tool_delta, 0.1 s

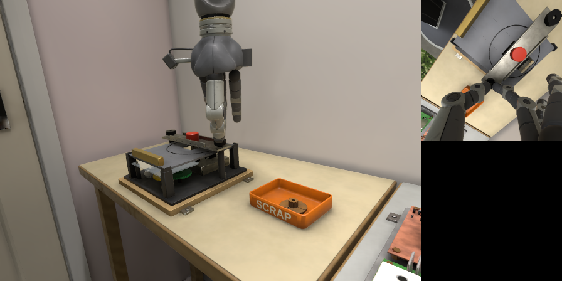R 11 106 494, -2 100 3, 15 -2 99, 2, tips 0 -14 175, 30 115 165, 0 11 178, -30 113 167. Camera 1028, -2 25 97, 100 7 0

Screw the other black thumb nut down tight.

R498499501500500550498t500504498i500492505m500492497r500497502
